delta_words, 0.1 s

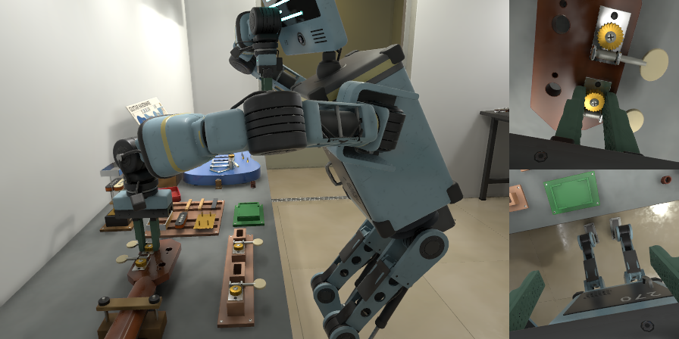R 32 91 1012, 0 100 0, -4 0 100, 110. L -247 367 688, -1 100 0, -100 -1 1, 19. Base. Camera 430, -1 28 96, 100 4 0

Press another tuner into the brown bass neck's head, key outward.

R right 0 L right 1 up 1 tipright 1 open 12 B500500500
